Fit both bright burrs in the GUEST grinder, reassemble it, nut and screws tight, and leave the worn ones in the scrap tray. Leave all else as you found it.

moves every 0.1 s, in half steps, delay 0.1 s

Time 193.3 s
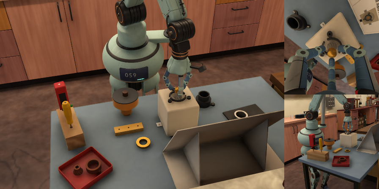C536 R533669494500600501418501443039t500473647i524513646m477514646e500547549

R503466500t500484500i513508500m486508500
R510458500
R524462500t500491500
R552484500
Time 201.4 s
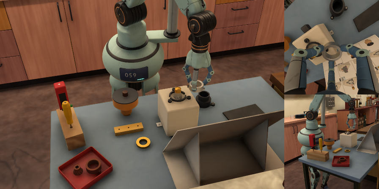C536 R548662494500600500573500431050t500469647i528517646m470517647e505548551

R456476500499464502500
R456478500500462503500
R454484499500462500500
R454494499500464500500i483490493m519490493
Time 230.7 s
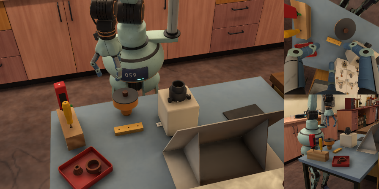C536 R462646491501600500599499513072t500456647i538522647m462522647e480539564

R389492497500482503500
R392490496500482503500
R390490495500480503500
R389494497500480503500
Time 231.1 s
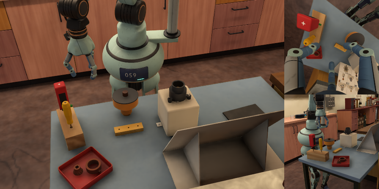C536 R438644490501600500596499527072t500456647i538522647m462522647e473542559

R394502497500482500500
R406512497500484500500
R435526498499488502500
R468534499500492503500
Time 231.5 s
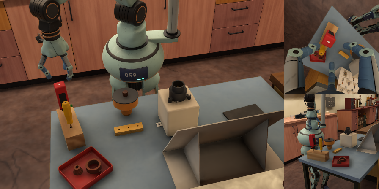C536 R418646489501600500592499539072t500456647i538522647m462522647e464546553

R490522500
R500508500
hold
hold
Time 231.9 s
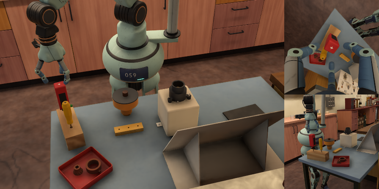C536 R417649489500600500592500540072t500456647i538522647m462522647e463547552

hold
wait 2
R500518500500502500500
R499540502
R500560500500502500500
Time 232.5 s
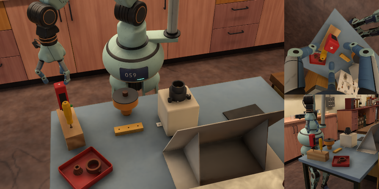C536 R417652489500600500592500539072t500456647i538522647m462522647e462548550

R500572500
R500578500
R500576500
R500564500
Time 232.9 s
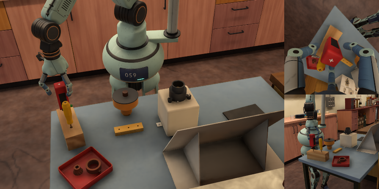C536 R417668489500600501592500539072t500456647i538522647m462522647e458553544

R500546500
R502524501
R502508501
hold
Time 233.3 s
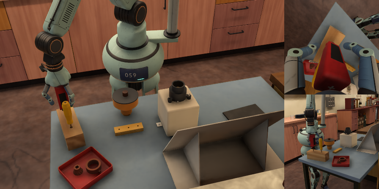C536 R417677489500600500592500539072t500456647i538522647m462522647e456556541

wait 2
Rt500506500i495498500m505497500
hold
Ri495497500
Rt500506500i495497500m505497500
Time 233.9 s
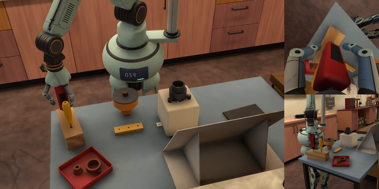C536 R417676489500600500592500539062t500461647i534520647m466520647e456556541

Rt500506500i495497500m505497500
Rt500506500i495497500m505497500
Rt500506500i495497500m505497500
Rt500506500i495497500m505497500
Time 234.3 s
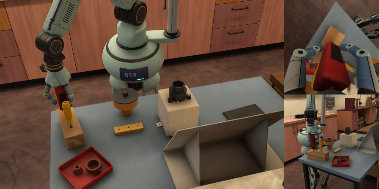C536 R417676489500600500592500539049t500468647i529517647m471517647e456556541

Rt500506500i495497500m505497500
Rt500502499i498499499m502499499
Rt500512495i484491493m516491493
Rt500523489i471484484m529483484
Rt500530484i463479476m537479475
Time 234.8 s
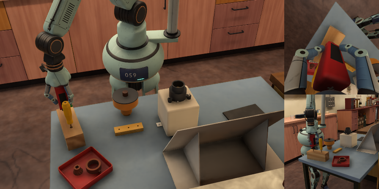C536 R417677489500600500592500539043t500472646i527515646m473515647e456556541

Rt500528485i464480477m536480476
Rt500527486m536480477
hold
hold
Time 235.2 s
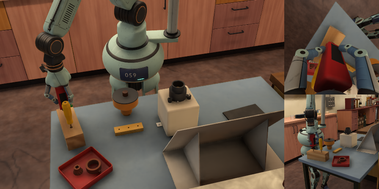C536 R417677489500600500592500539040t500474645i526514646m474514646e456556541

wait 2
R500496500
hold
R500496500
hold
Ri464481477m536481477
R500496500
R500480500
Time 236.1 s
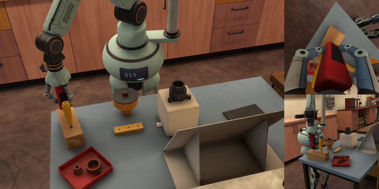C536 R417676489500600500592500539040t500474645i526515646m474514646e456555541

R500458500
R500430500
R503408500
R512400501500502500500
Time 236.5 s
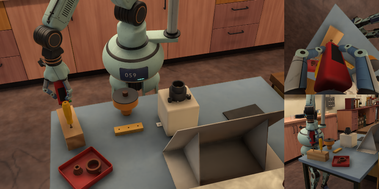C536 R417665489500600500592500539040t500474645i526515646m474514646e460550547

R528406503500504500500
R556424504500504500500
R581446507501504498500
R597468508501504498500
